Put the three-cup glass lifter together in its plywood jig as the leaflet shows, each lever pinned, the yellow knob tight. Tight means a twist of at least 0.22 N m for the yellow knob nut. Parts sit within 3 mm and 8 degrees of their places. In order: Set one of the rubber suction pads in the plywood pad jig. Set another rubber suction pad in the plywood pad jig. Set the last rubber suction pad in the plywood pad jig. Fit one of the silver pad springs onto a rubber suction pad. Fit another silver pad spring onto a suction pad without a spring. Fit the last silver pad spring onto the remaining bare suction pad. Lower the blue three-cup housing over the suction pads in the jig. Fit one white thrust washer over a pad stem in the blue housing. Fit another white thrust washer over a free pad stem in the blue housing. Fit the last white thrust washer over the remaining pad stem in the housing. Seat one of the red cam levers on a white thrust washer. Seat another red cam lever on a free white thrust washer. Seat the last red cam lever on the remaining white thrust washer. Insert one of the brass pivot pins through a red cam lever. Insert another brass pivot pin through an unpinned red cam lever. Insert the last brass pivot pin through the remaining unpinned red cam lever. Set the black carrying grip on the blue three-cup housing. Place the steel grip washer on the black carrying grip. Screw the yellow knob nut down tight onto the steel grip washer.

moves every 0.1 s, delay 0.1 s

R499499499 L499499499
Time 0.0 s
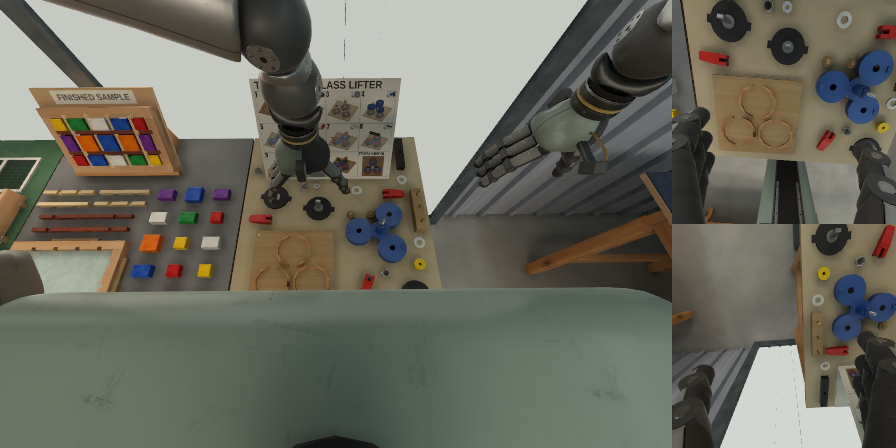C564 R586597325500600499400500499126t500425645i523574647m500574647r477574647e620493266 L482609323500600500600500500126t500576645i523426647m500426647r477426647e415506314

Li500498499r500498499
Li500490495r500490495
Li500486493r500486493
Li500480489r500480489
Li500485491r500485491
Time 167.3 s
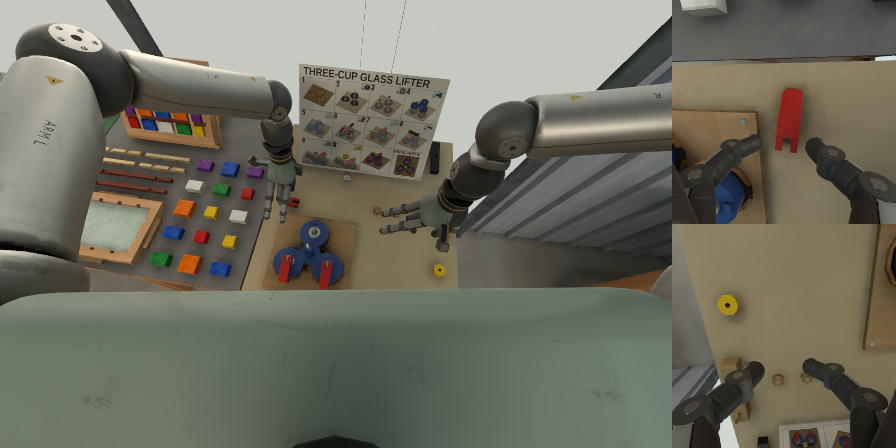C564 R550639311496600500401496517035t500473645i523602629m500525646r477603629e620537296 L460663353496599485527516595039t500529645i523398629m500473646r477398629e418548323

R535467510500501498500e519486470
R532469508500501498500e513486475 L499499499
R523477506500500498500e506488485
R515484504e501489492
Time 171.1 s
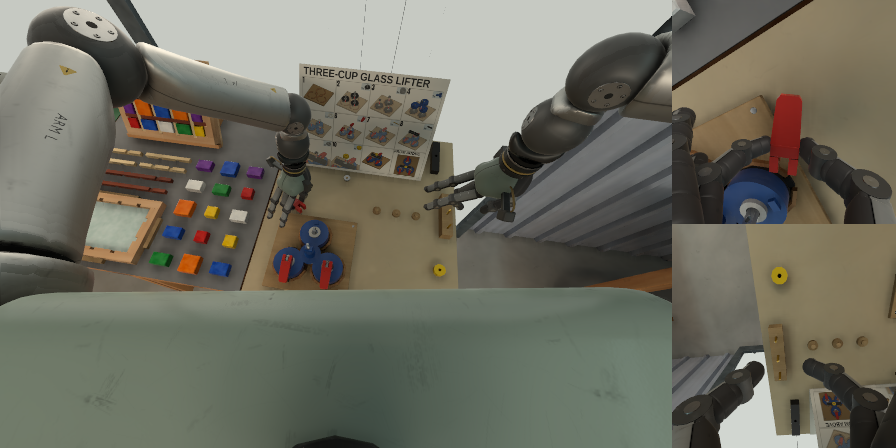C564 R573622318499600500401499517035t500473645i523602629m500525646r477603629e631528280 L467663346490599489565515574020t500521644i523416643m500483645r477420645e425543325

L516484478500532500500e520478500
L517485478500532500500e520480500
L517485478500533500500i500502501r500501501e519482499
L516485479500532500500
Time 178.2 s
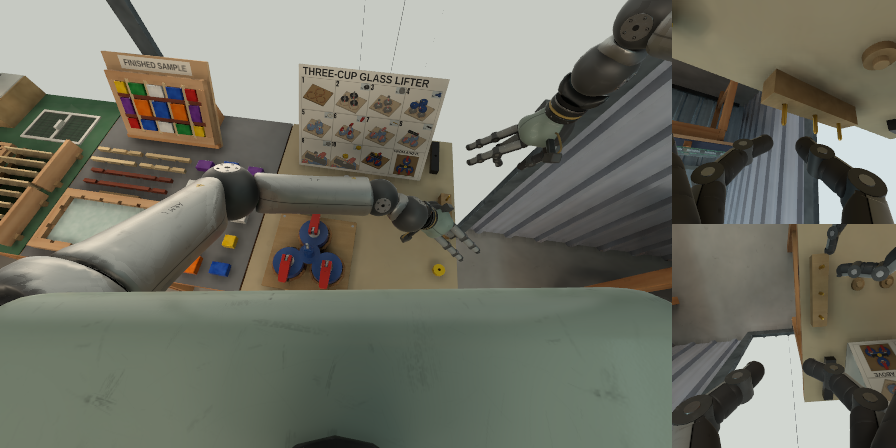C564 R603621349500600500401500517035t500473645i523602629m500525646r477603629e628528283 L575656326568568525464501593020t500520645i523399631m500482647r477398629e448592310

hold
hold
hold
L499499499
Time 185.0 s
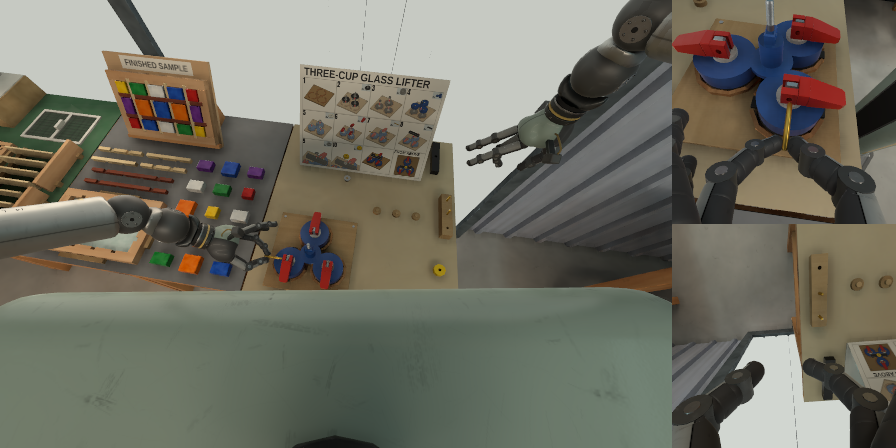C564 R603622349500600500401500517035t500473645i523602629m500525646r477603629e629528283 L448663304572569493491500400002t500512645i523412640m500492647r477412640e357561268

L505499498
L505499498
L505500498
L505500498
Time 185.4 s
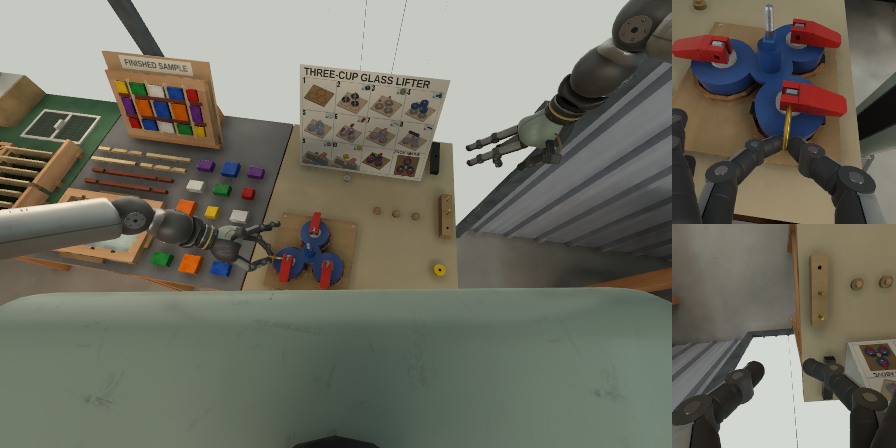C564 R603622349500600500401500517035t500473645i523602629m500525646r477603629e629528283 L451663304572569494491500400002t500512645i523411639m500492647r477411639e357561268

L505499498
L505499498
L505499499
L505499499
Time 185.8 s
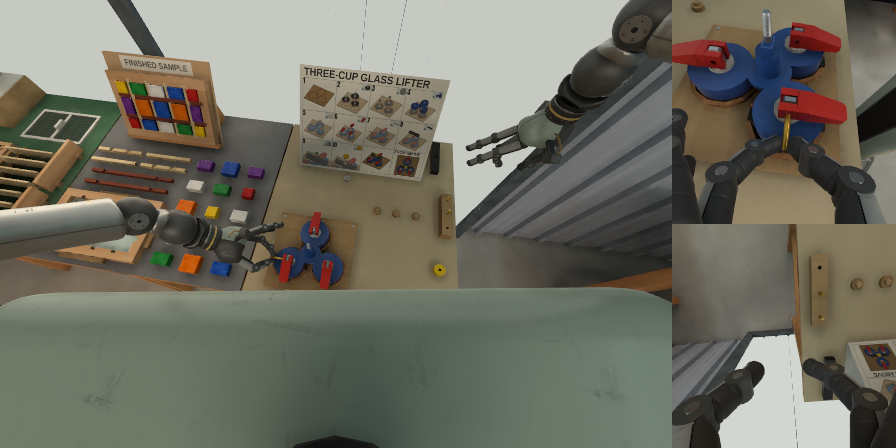C564 R603622349500600500401500517035t500473645i523602629m500525646r477603629e629528283 L453663304572569493491500400002t500512645i523411639m500492647r477411639e358562269

L505500498
L505500498
L505499499
L505499499
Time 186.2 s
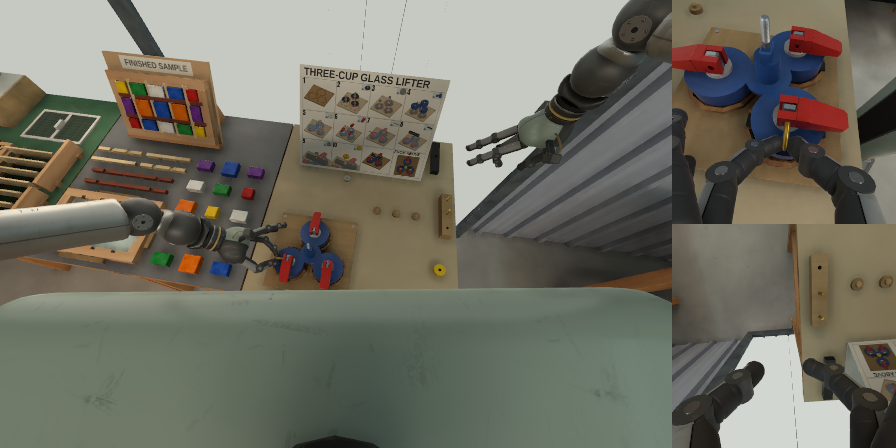C564 R603622349500600500401500517035t500473645i523602629m500525646r477603629e629528283 L455663303572569493491500400002t500512645i523411639m500492647r477411639e358563270

L505499498
L503499498
hold
hold
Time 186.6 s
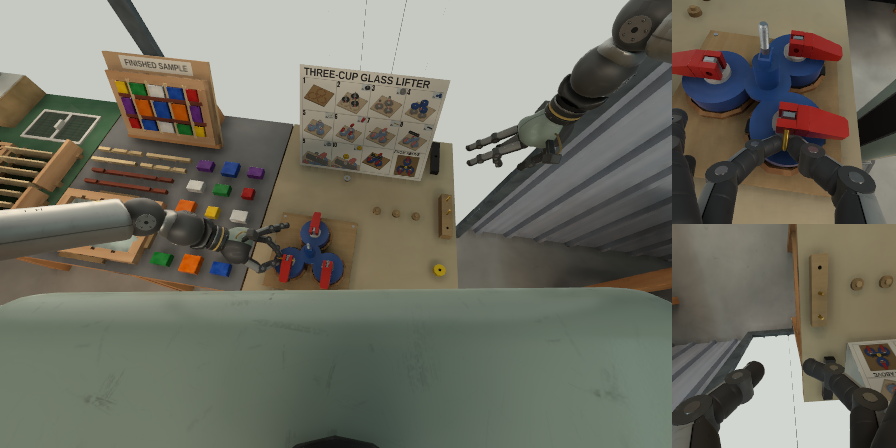C564 R603622349500600500401500517035t500473645i523602629m500525646r477603629e629528283 L457663303572569494491500400002t500512645i523411639m500492647r477411639e359563271

Lt500497499m500505498
Lt500499500m500502500
Lt500501500m500499500
hold
Lt500501500
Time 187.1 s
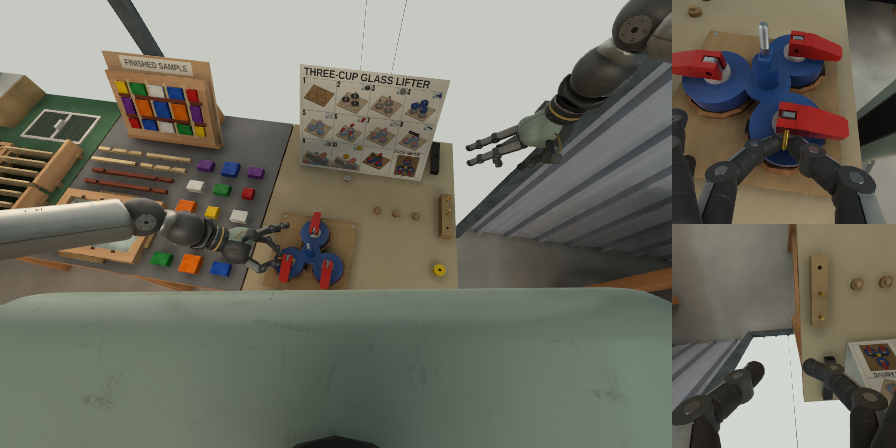C564 R603622349500600500401500517035t500473645i523602629m500525646r477603629e629528283 L457663303572569493491500400004t500513645i523411639m500491648r477411639e359563271

Lt500501500m500499500
Lt500504500m500497500
Lm500497500
Lt500502500i500496497m500496500r500496497
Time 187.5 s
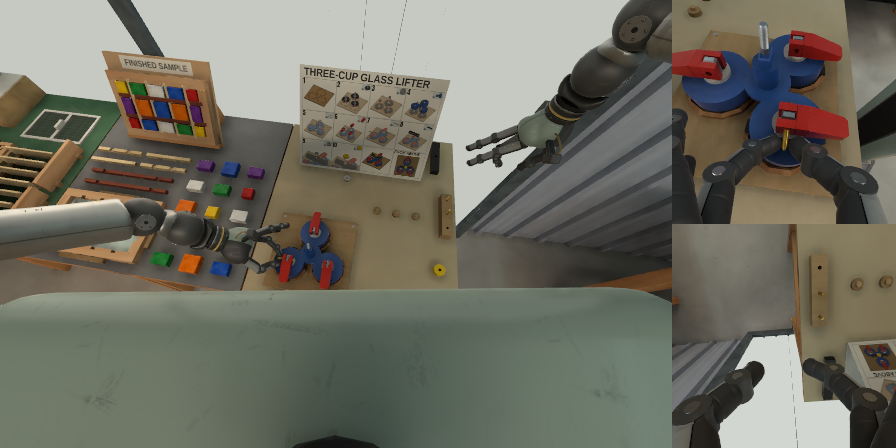C564 R603622349500600500401500517035t500473645i523602629m500525646r477603629e629528283 L457663303572569493491500400008t500515645i523411639m500489647r477411639e359563271

Li500491494r500491494
L499500499t500499499i500490492m500499499r500489492
L493500500i500492493r500491493e500497502
L486499500t500499500
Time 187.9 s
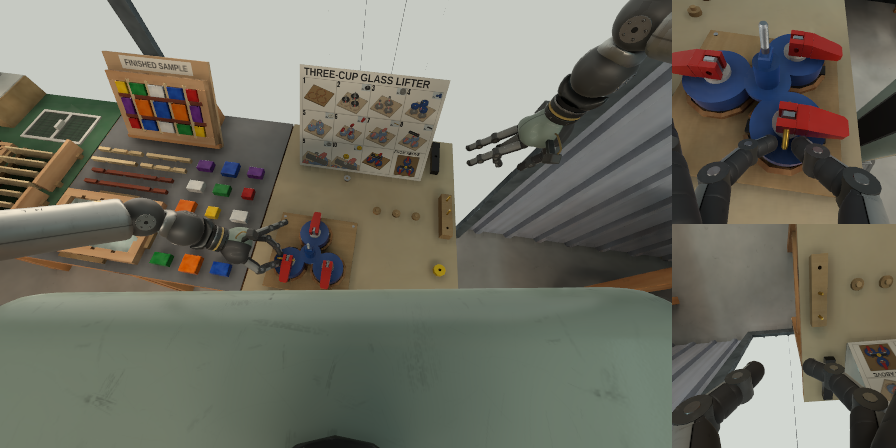C564 R603622349500600500401500517035t500473645i523602629m500525646r477603629e629528283 L457663303572569494491500400012t500516645i523402634m500486647r477403634e359563271

L487498494i500498498r500497497
L493498488
L500499489
L505499494i500496497r500499499
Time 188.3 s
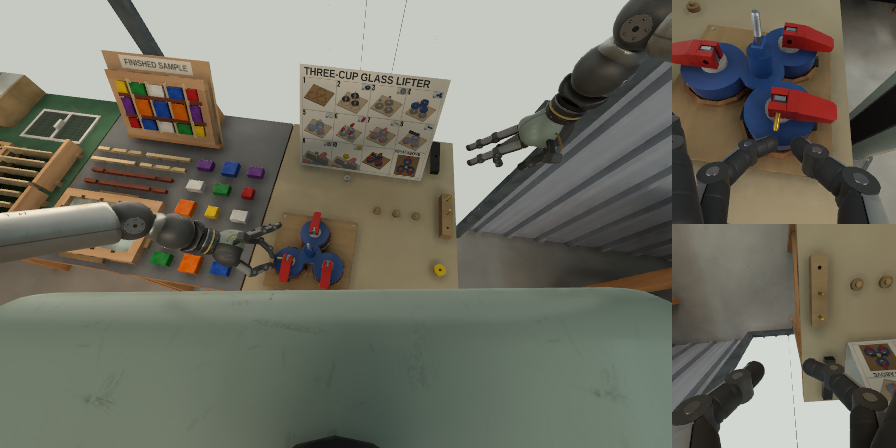C564 R603622349500600500401500517035t500473645i523602629m500525646r477603629e629528283 L452662301572569494491500400010t500515645i523404635m500487646r477399630e357561268

L507500497
L506500499i500495496
L503499499i500496496
Li500496496
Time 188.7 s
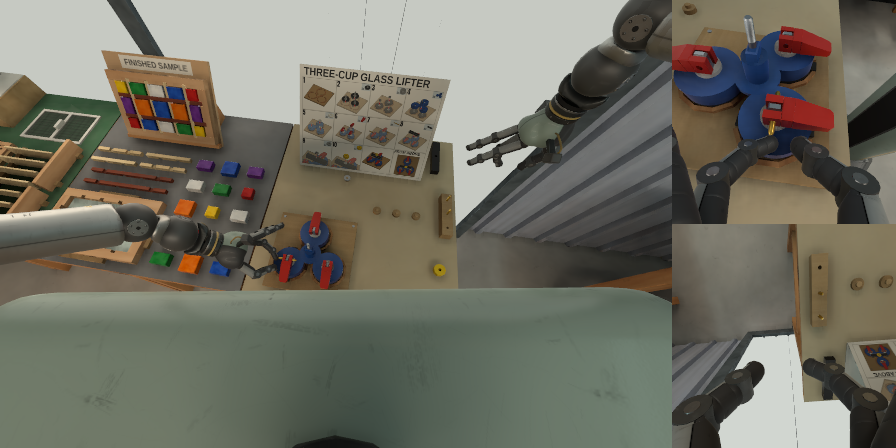C564 R603622349500600500401500517035t500473645i523602629m500525646r477603629e629528283 L454662300572569494491500400010t500515645i523401633m500487646r477398629e357561268

hold
Li500498498
L500500499
R500498499t500502500m500498500 L498498500
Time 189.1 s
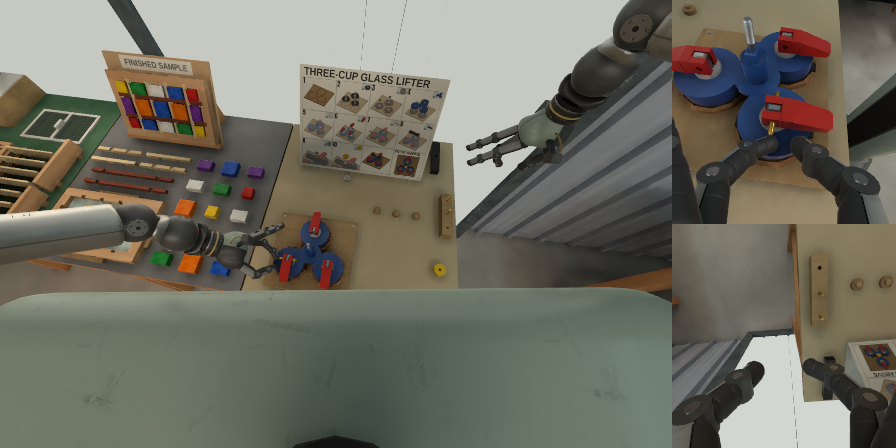C564 R603622349500600500401500517035t500473645i523602629m500525646r477603629e629528283 L455662300572569494491500400010t500515645i523401633m500487646r477398629e357561268

R500494499t500505500m500496500 L491492501500501500500
R497496496503500499500m500496500 L484485504500504502500i500497498
R488511490512500497500t500505500m500496500 L480479512501511508500
R480528484522499496500t500501500m500499500 L479474519502518513500i500496496
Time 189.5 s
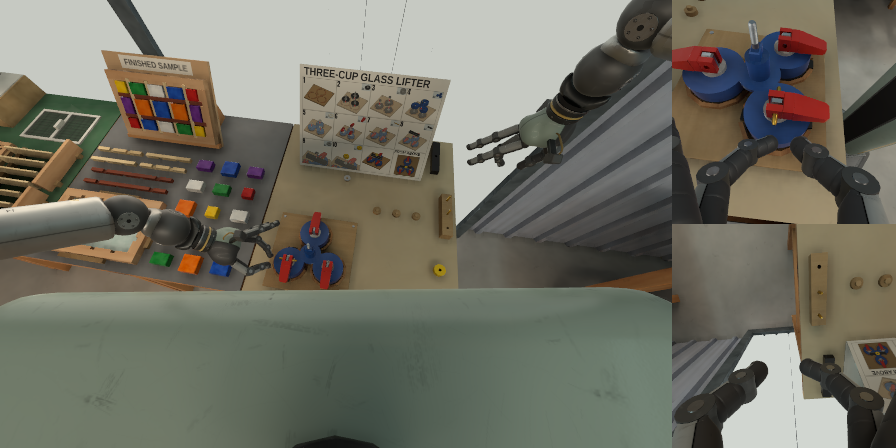C564 R602621348501600504401500517027t500476645i523602629m500522646r477603629e630528282 L450658301570571490486500401010t500515645i523402633m500487646r477398629e356559266

R475538481528499496500t500505499i500499501m500493498r500499501 L480471522504523515500i500496497
R473540480529500496500t500502500i500501500m500499500r500500499 L481472523505524515500e514479535
R477532483524500497500t500502499m500497499 L484477518505519513500
R482523488519499498500t500508498i500496504m500489497r500498501 L487483514504514510500
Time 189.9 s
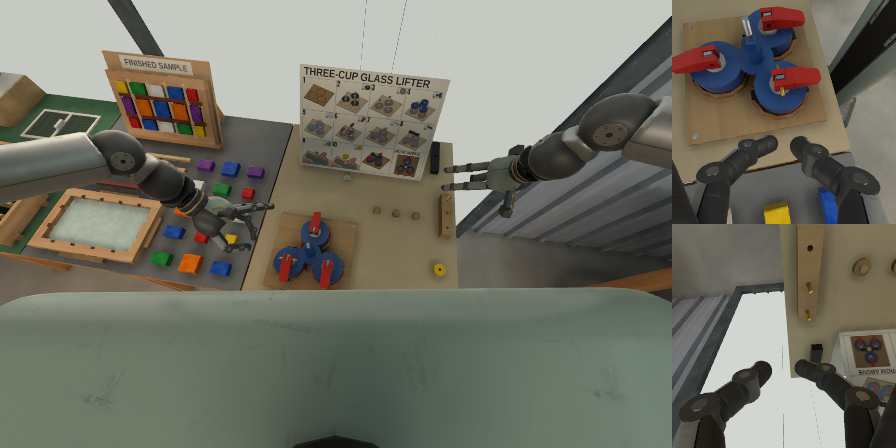C564 R593635342507592537401501517020t500480644i523602629m500517645r477602630e637539268 L441648310551583478459501409010t500515645i523398630m500487646r477398629e359552277

R483521489517499498500t500501501i500499500m500500501r500502498e505521483 L489486511504513508500
R485520489515499498500t500503499i500501499m500496499r500503497e503522484 L489486510504513507500
R488518490512499499500t500497501i500504496m500506502r500507494 L490486510504512507500
R491516492510500499500i500504496 L491487510505511506500
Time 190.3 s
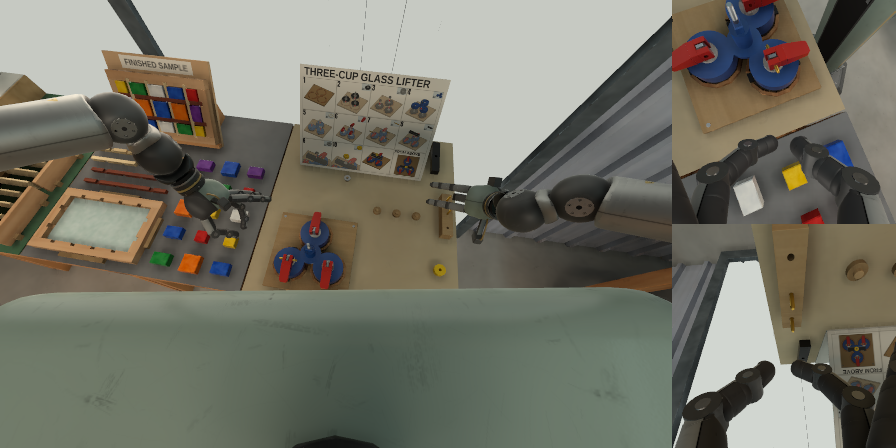C564 R585646337510579561401500516013t500483644i523599632m500514645r477598633e640548261 L435641316533591475440500420010t500515645i523398629m500487646r477398629e363546284

R492515494509500499500r500504496 L491487509505511506500
R492516495509499499500i500504496e495522509 L490487510505512506500
R495517495508499499500i500504496e493524513 L487484512507515507500
R499519496505500499500e493522513 L482478517511520509500e507473509
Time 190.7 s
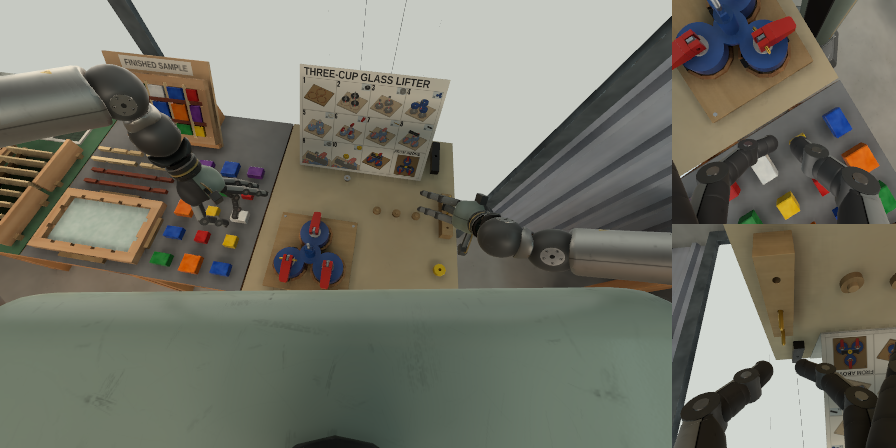C564 R582652335511571570401499517020t500481645i523599632m500518646r477602629e639555263 L430635321521595478427500432010t500515645i523398629m500487646r477398629e365542288

R499515498e494517509 L479473520514523510500e508463505
R500508498 L479473519514523509500e503469498
L481478515512520507500e499482494
R499499498 L486485510509514504500
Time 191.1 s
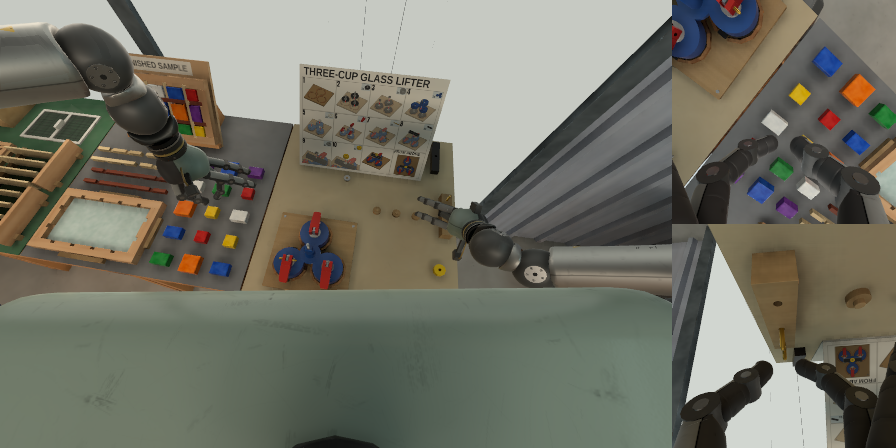C564 R582657335512568572401500517020t500481645i523599632m500518646r477602629e636562266 L421625329503600493408500460010t500515645i523398629m500487646r477398629e367530288

L492491506505508502500
L496496503502503501500
hold
hold
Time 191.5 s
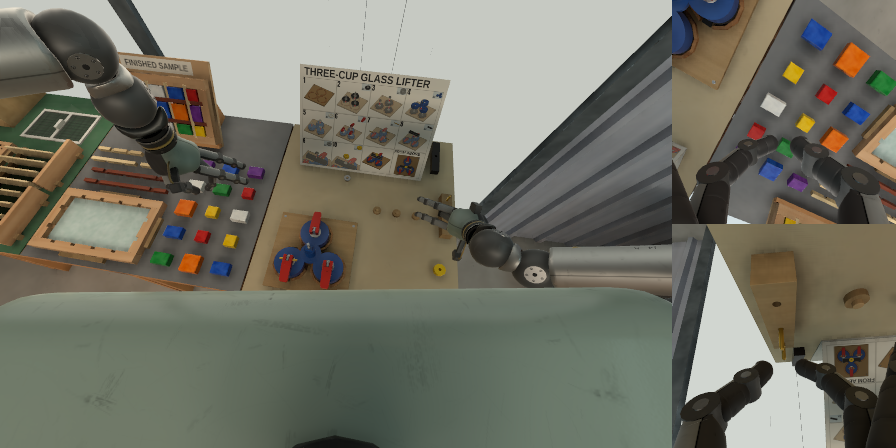C564 R582657335512568572401500517020t500481645i523599632m500518646r477602629e637562267 L418622332500600500405500470010t500515645i523398629m500487646r477398629e366527286

hold
hold
L500500498
hold
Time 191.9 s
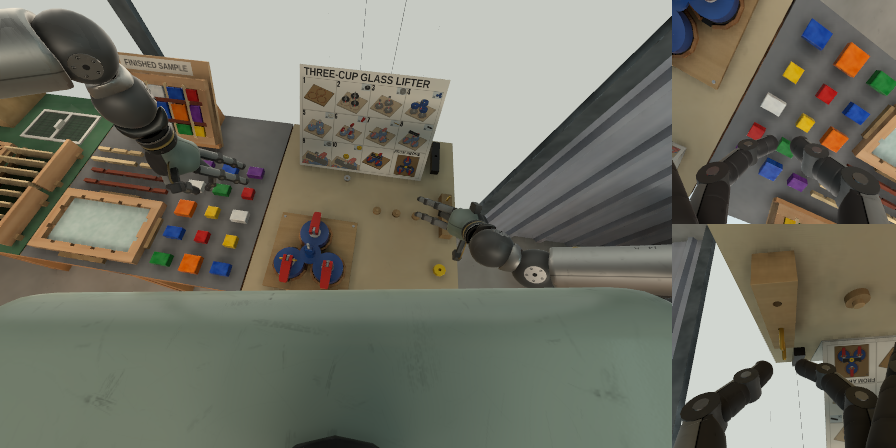C564 R582657335512568572401500517020t500481645i523599632m500518646r477602629e636562266 L418622332500600500405500470010t500515645i523398629m500487646r477398629e366527286

hold
hold
R500506502
R501513505e496511504
R501515507e496513502
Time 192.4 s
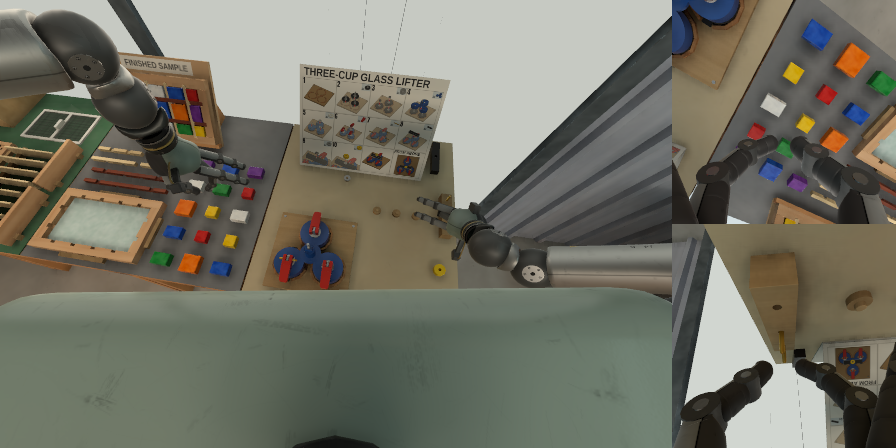C564 R582659336512568572401500517020t500481645i523599632m500518646r477602629e636562267 L418622332500600500405500470010t500515645i523398629m500487646r477398629e366527286

R501513506t500501500i500504497m500499500e496513501
R500507503t500504500m500496500
hold
Rt500504500m500496500 L500499498
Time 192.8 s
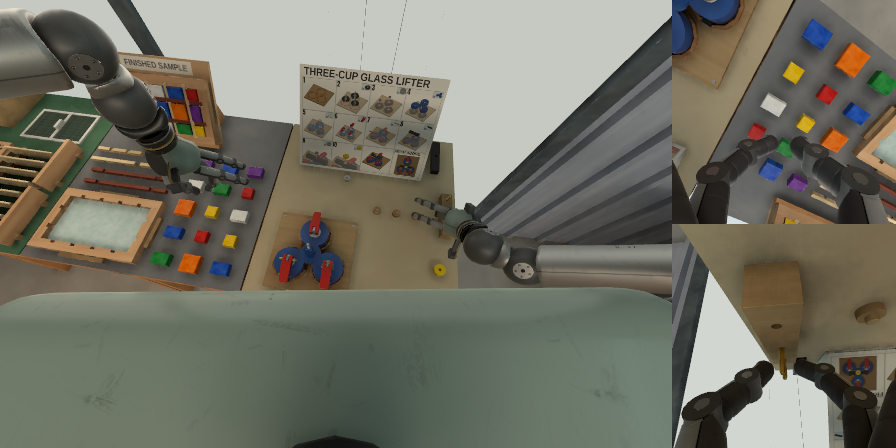C564 R582664338512568572401500517016t500482645i523602630m500516646r477602629e635567267 L418622332500600500405500470010t500515645i523398629m500487646r477398629e366527286

Rt500504500m500496500
Rt500504500m500496500
Rt500504500m500496500
Rt500504500m500496500
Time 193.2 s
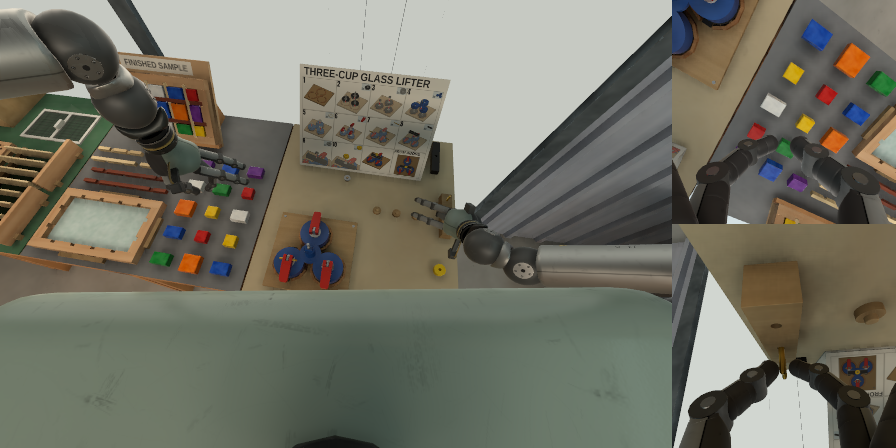C564 R582664338512568572401500517007t500487645i523603629m500512646r477602629e635567267 L418622332500600500405500470010t500515645i523398629m500487646r477398629e366527286

Rt500504500m500496500
Rt500499500m500498500
Rt500502499i500499501m500495498r500499501
Rt500505497i500496504m500491495r500496503
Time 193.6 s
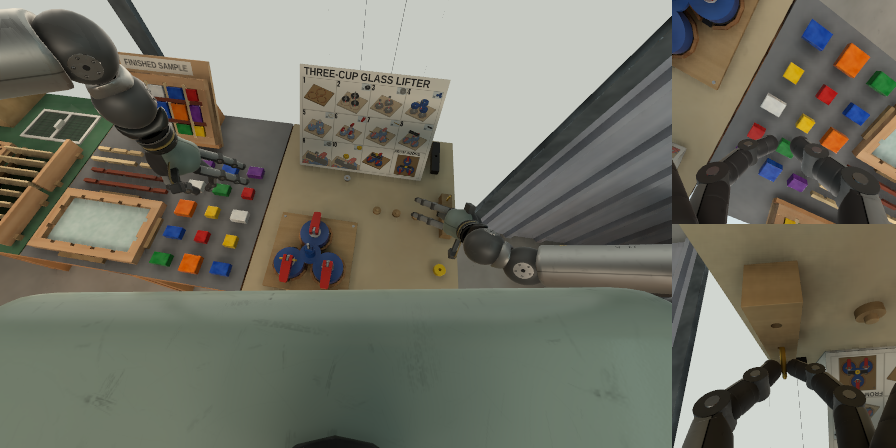C564 R582664338512568572401500517004t500488645i523603629m500510647r477602629e635567267 L418622332500600500405500470010t500515645i523398629m500487646r477398629e366527286

R500498499t500508497i500494505m500489495r500494505
R500489499i500493506r500494505
R500479499i500492506r500494505
R499474498i500494504r500494505
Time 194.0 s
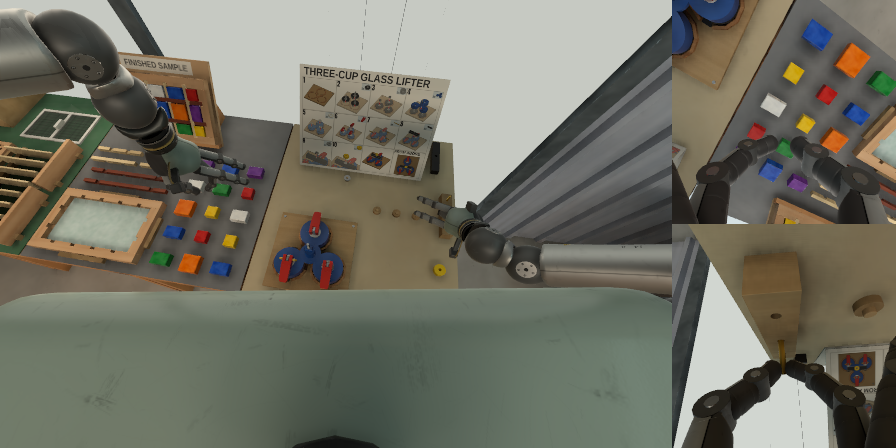C564 R582662338512568572401500517001t500489644i523596635m500508646r477597633e635566266 L418622332500600500405500470010t500515645i523398629m500487646r477398629e366527286

R498474497499501500500r500493504
R495484496497503500500i500495503r500493504
R492494495496505501500i500494504r500493504
R490499494495505502500i500494504r500493504
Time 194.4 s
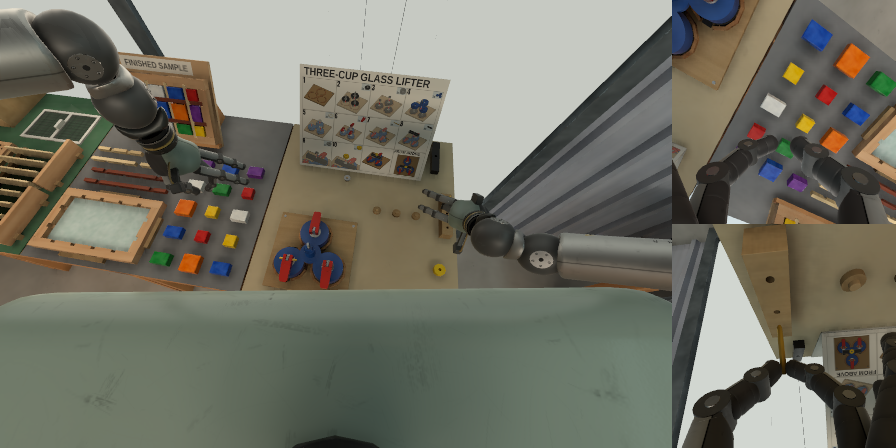C564 R580653337514571570402500519001t500489644i523588640m500508646r477588639e638561263 L418622332500600500405500470010t500515645i523398629m500487646r477398629e366527286

R491499494494505501500
R491500494494505501500i500499500r500494503
R491500493495506501500i500501499r500494503
R492500492495506502500i500500499
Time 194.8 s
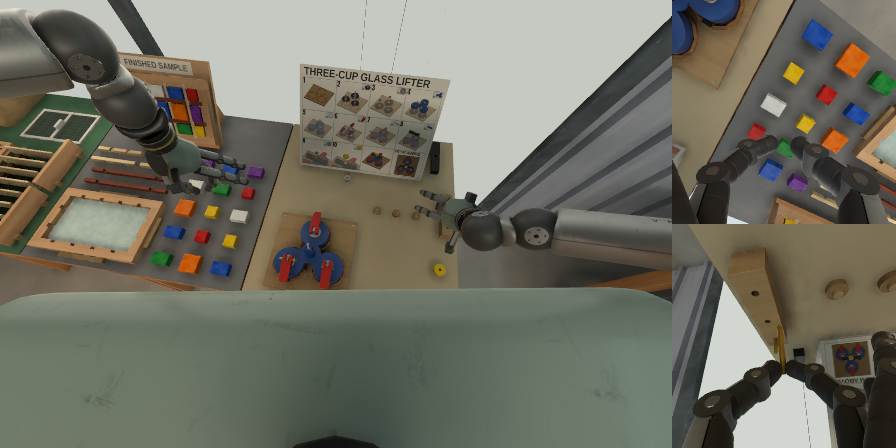C564 R576653335517576563404499527001t500489644i523584643m500508646r477581643e636561267 L418622332500600500405500470010t500515645i523398629m500487646r477398629e366527286

R493500492494506502500i500498501e485511530
R493500493494506502500i500496502
R493500495494507502500i500495502
R492502494493507502500e477509535
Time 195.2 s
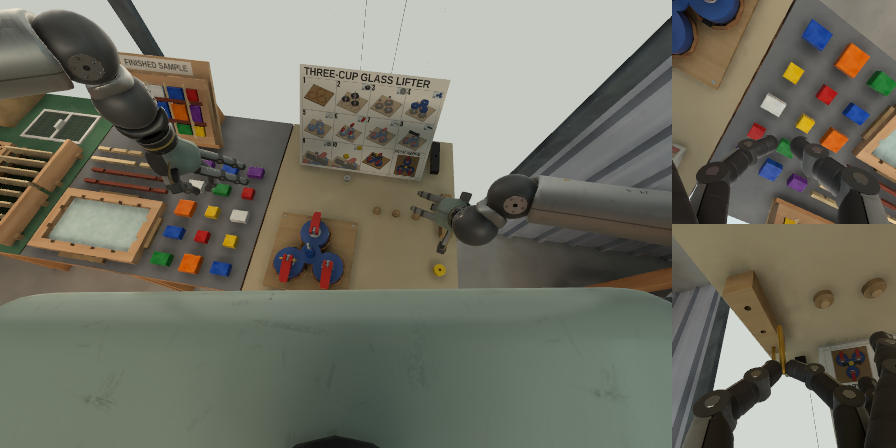C564 R572652332519581556406498535001t500489644i523582644m500508646r477578645e631565277 L418622332500600500405500470010t500515645i523398629m500487646r477398629e366527286

R491501493493507502500e476495540
R491500493494507501500e477488539
R491500494494506501500e478485534
R485501490490510504500e475481535
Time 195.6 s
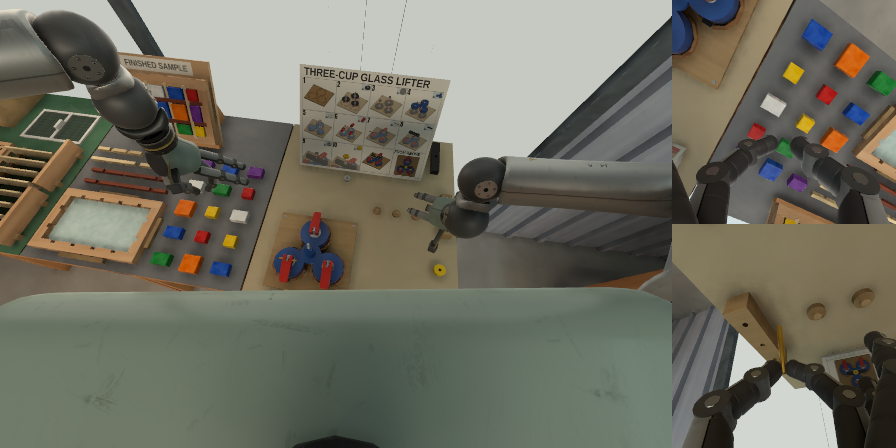C564 R568653330521586546410499544001t500489644i523578645m500508646r477578645e622565291 L418622332500600500405500470010t500515645i523398629m500487646r477398629e366528286

R475501483485518509500e470477536
R466500479481523513500e472474531
R463501477481524515500e480475521 L500500499
R464502476482524517500e492484508
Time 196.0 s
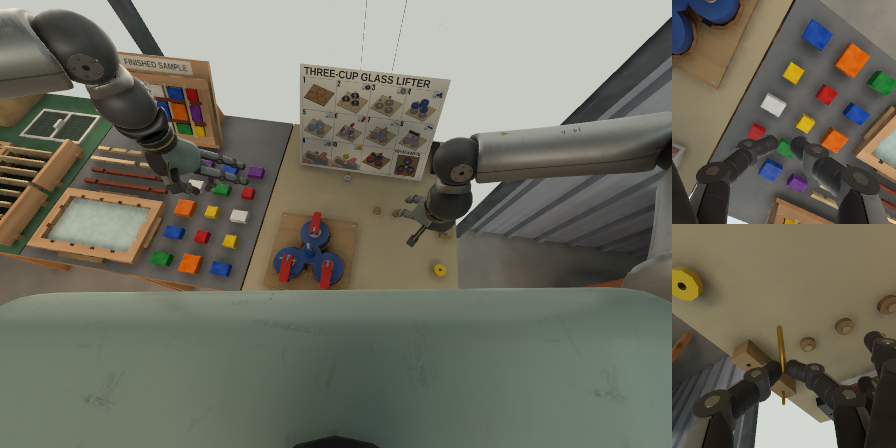C564 R557653322517596521425499566001t500489644i523578645m500508646r477578645e611555305 L418622332500600500405500470010t500515645i523398629m500487646r477398629e366527286

R464502476483524519500e505496497
R464503475485524521500
R464503475488524523500
R465504475490523524500
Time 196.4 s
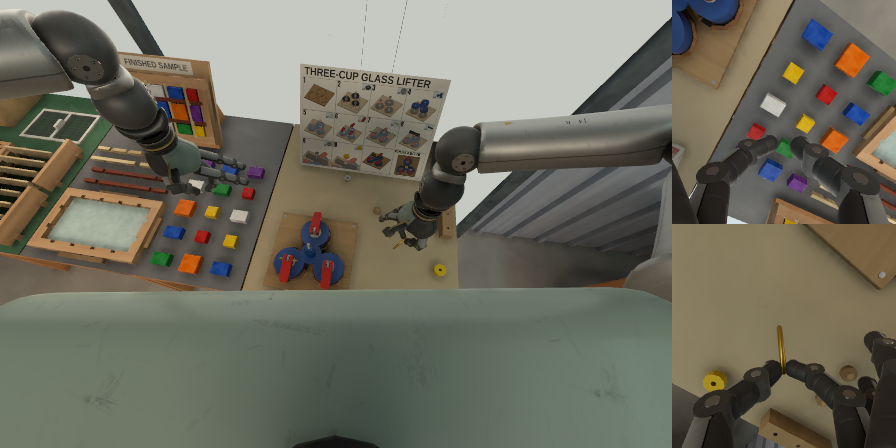C564 R541655312492600496454500589001t500489644i523578645m500508646r477578645e612553306 L418622332500600500405500470010t500515645i523398629m500487646r477398629e366527286

R465504475492523524500
R464503475494524525500
R464504474496524526500
R466504476499523525500
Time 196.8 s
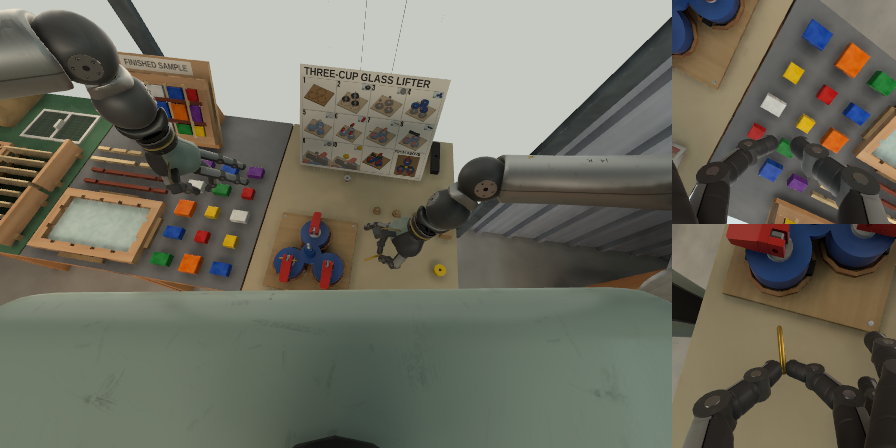C564 R525656301457590494487500599001t500489644i523578645m500508646r477578645e622562293 L418622332500600500405500470010t500515645i523398629m500487646r477398629e366527286

R467505477501521523500
R473508483502516518500
R482513491502510510500
R491512498502505504500
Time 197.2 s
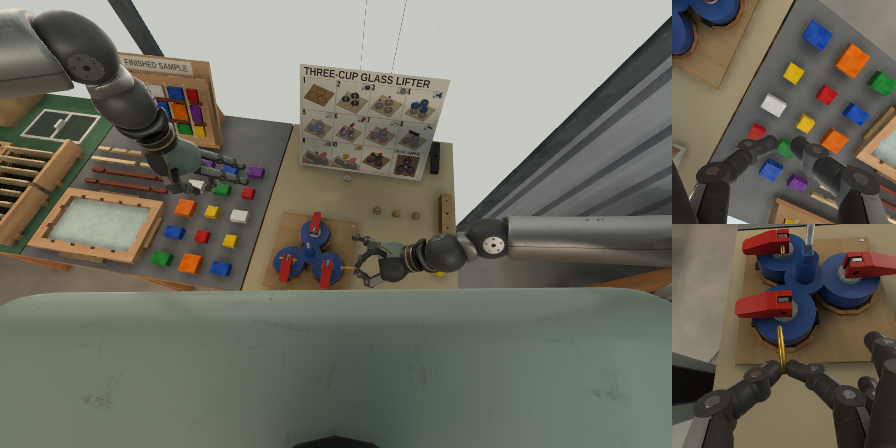C564 R512659294435576508512501599001t500489644i523578645m500508646r477578645e628573279 L418622332500600500405500470010t500515645i523398629m500487646r477398629e366527286

R495506500501502502500
R499501500
hold
hold
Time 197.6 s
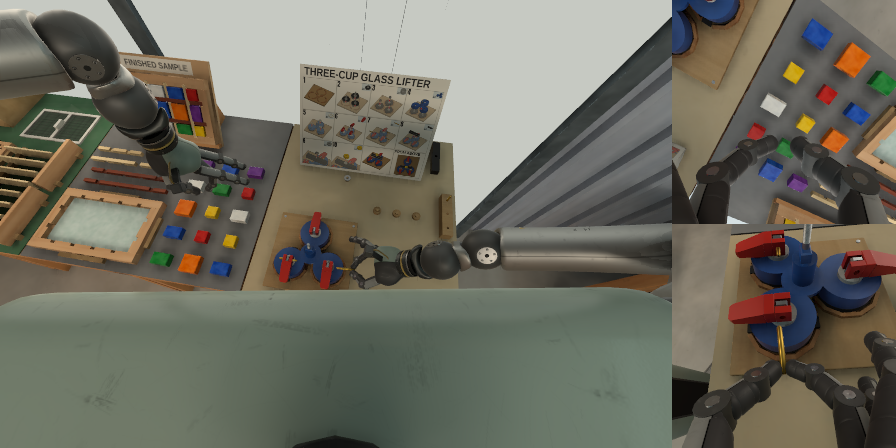C564 R510662294433573511517500599001t500489644i523578645m500508646r477578645e627576277 L418622332500600500405500470010t500515645i523398629m500487646r477398629e366527286

hold
hold
R501500500
hold
R501499499
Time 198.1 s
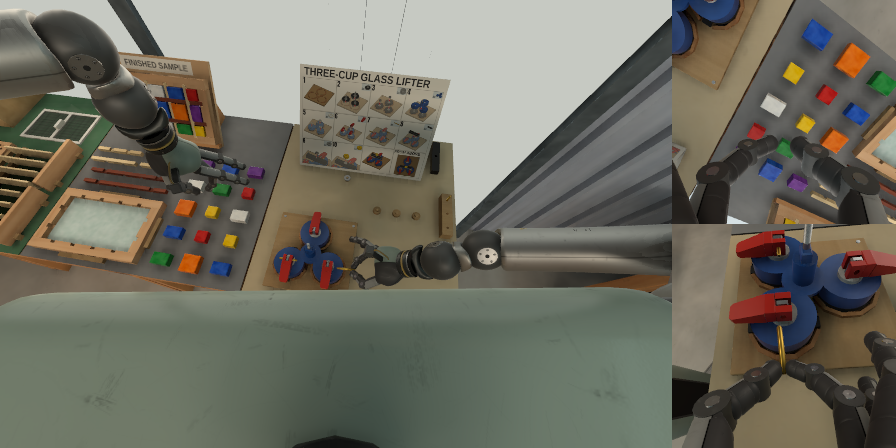C564 R510662294433573511517500599001t500489644i523578645m500508646r477578645e627576277 L418622332500600500405500470010t500515645i523398629m500487646r477398629e366527286

hold
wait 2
R498500500500501501500
R496501501500502502500
R495502501500503502500
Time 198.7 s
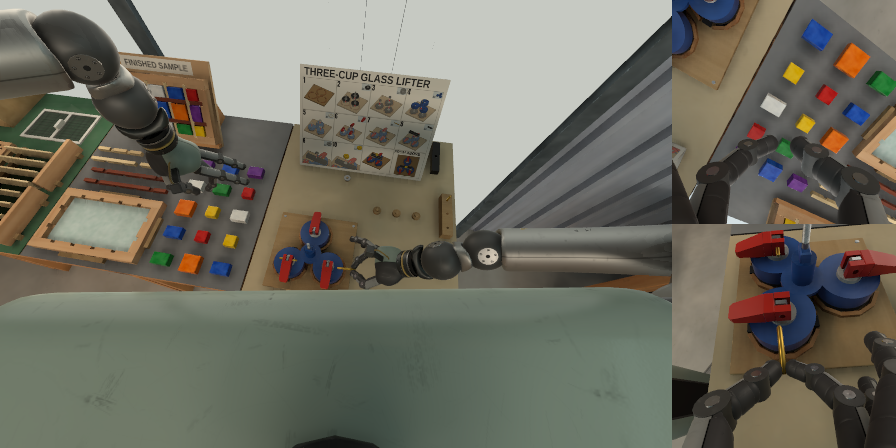C564 R510662294433573512517500598001t500489644i523578645m500508646r477578645e627576277 L418622332500600500405500470010t500515645i523398629m500487646r477398629e366527286

R495502501501503502500
R496502500
R496500500
R495500500
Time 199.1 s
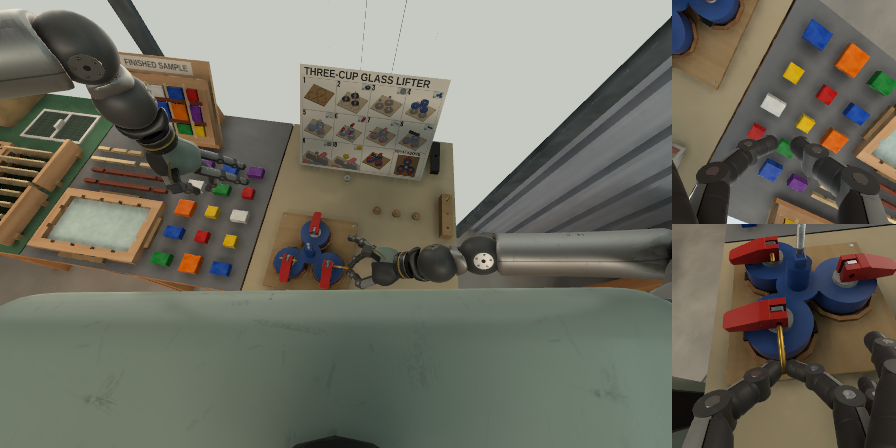C564 R508663295431571515521500598001t500489644i523578645m500508646r477578645e626579277 L418622332500600500405500470010t500515645i523398629m500487646r477398629e366527286

R495500500
R495499500
R495499499
R495499499
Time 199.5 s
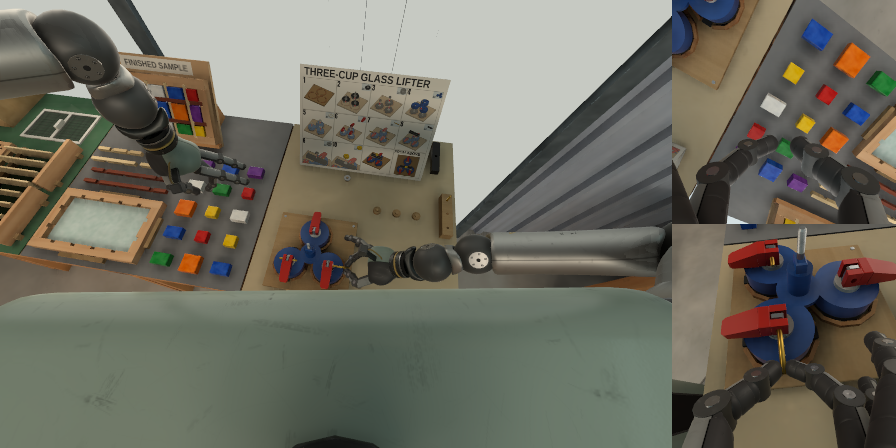C564 R505663295431571515521500598001t500489644i523578645m500508646r477578645e625580278 L418622332500600500405500470010t500515645i523398629m500487646r477398629e366527286

R496500500
R495500500
R495499500
R495499500
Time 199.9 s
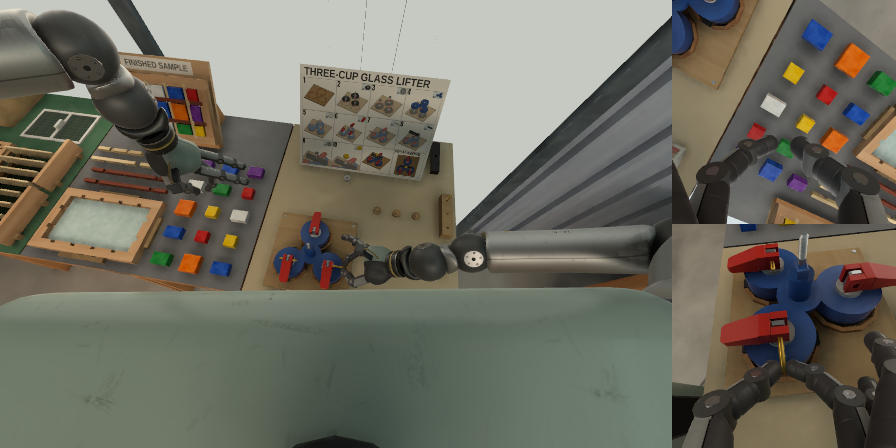C564 R503663296431571515521500598001t500489644i523578645m500508646r477578645e623581280 L418622332500600500405500470010t500515645i523398629m500487646r477398629e366527286

R495499500
R495499499
R495499499
R496500500e495500507
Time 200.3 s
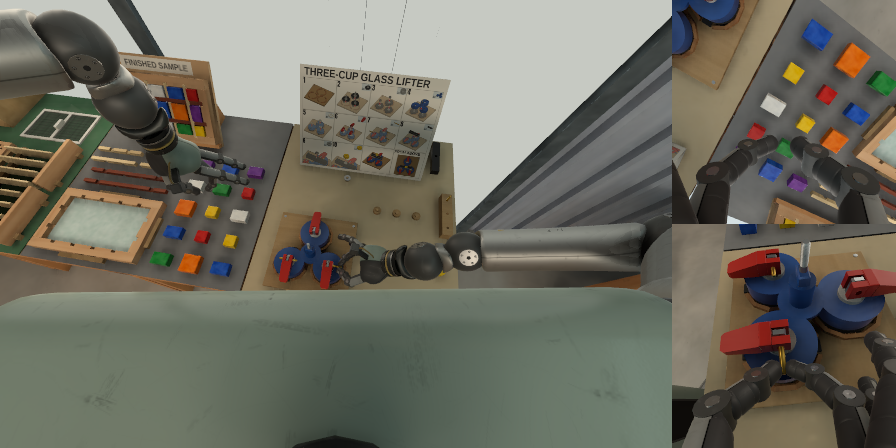C564 R501663296431571515521500598001t500489644i523578645m500508646r477578645e622583281 L418622332500600500405500470010t500515645i523398629m500487646r477398629e366527286

R496500500
R497499500
hold
hold
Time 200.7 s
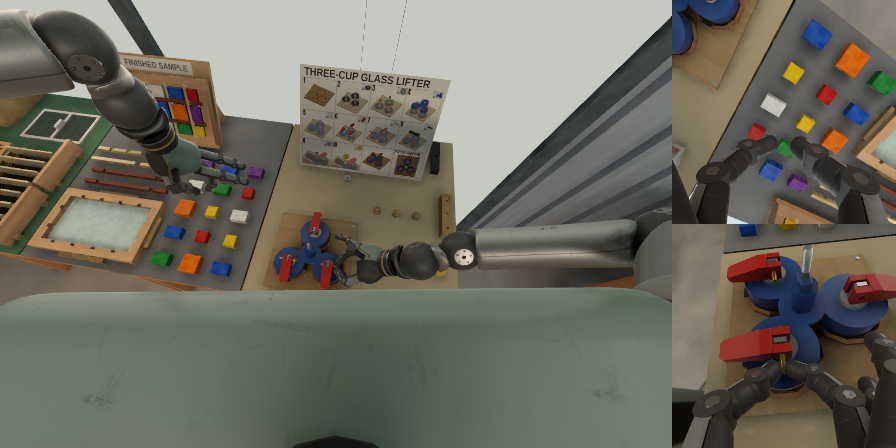C564 R499663296431571515521500598001t500489644i523578645m500508646r477578645e620583283 L418622332500600500405500470010t500515645i523398629m500487646r477398629e366527286

Ri500499500m500491497
Rt500503499m500496499
Rt500499500i500501500m500500499
Ri500501500m500500499
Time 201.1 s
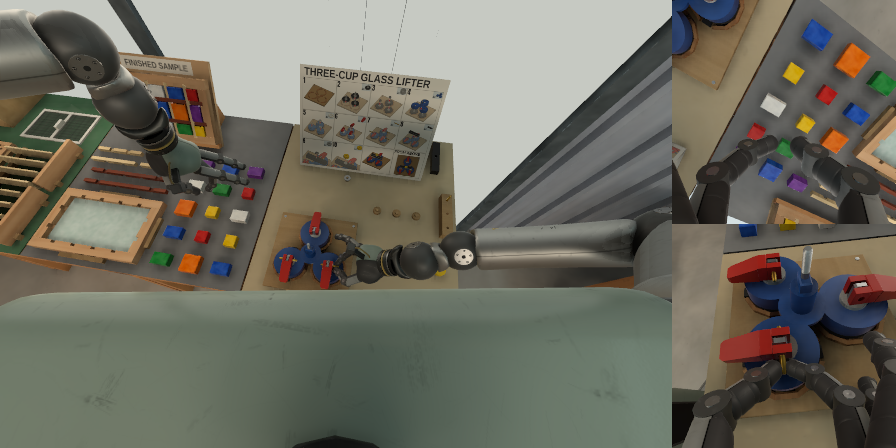C564 R499663296431571515521500598002t500490644i523578645m500509646r477578645e620583283 L418622332500600500405500470010t500515645i523398629m500487646r477398629e366527286

R500500499t500499500m500500499
Rt500499500m500501500
Rt500498500m500502500
Rt500498500m500502500
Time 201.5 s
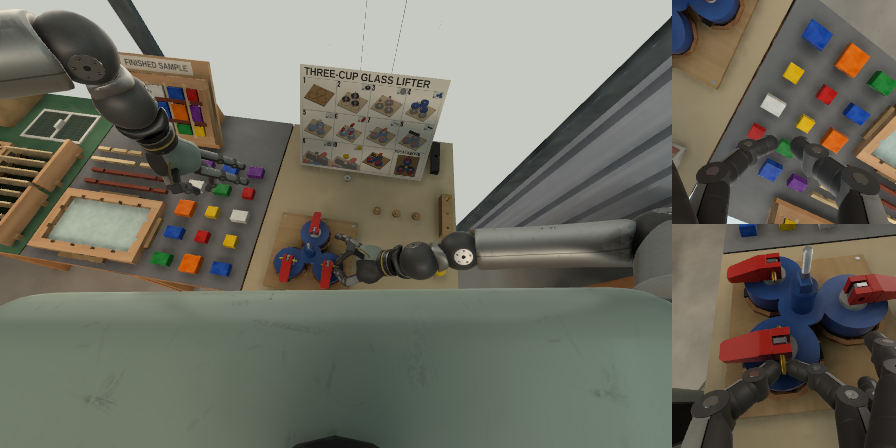C564 R499663296431571515521500598005t500488645i523579645m500510646r477578645e620583283 L418622332500600500405500470010t500515645i523398629m500487646r477398629e366527286

Ri500501499r500502499
R506499498i500512493m500501500r500512494
R513499497t500499500i500514492m500501500r500514492
R512499492i500514492r500514492
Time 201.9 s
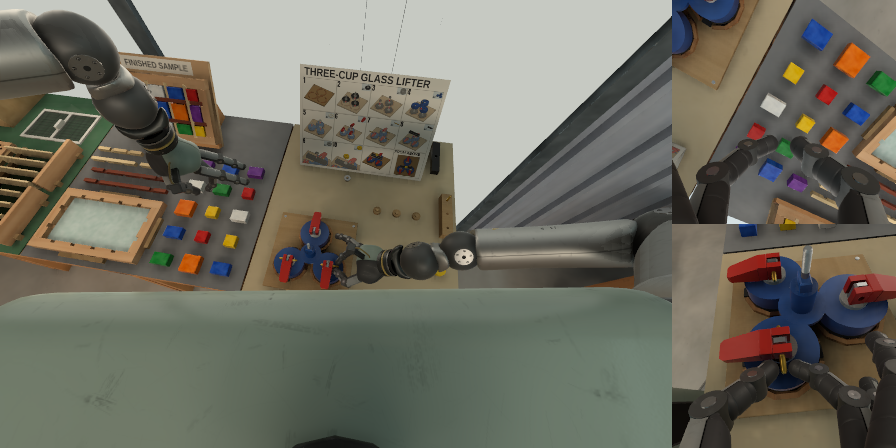C564 R499663296431571515521500598008t500486645i523579644m500512646r477579644e621583283 L418622332500600500405500470010t500515645i523398629m500487646r477398629e366527286

R506499487i500513491r500513491
R500499489i500510492r500510492
R496500495i500507494r500507494
R494500499i500504497
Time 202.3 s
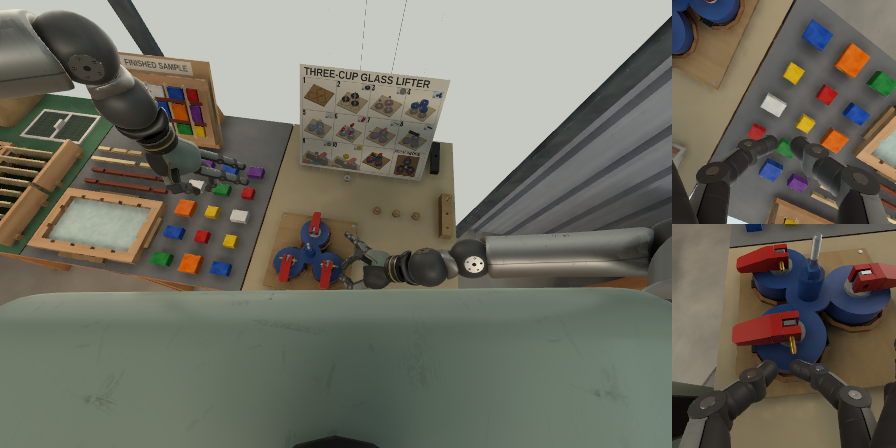C564 R503663293431571515521500598010t500485645i523598633m500513646r477598633e623582279 L418622332500600500405500470010t500515645i523398629m500487646r477398629e366527286

R494500500r500503498
R496499500
R498499499
hold
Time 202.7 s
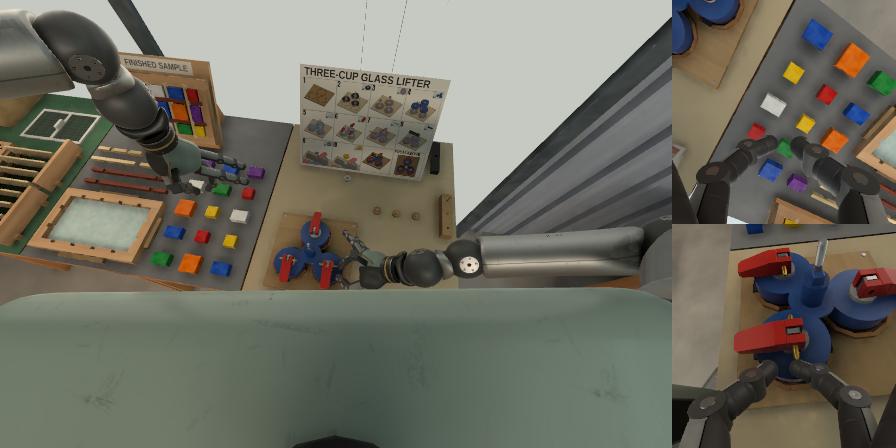C564 R500663292431571515521500598010t500485645i523603629m500513646r477603629e622583280 L418622332500600500405500470010t500515645i523398629m500487646r477398629e366527286

hold
hold
hold
R509494499
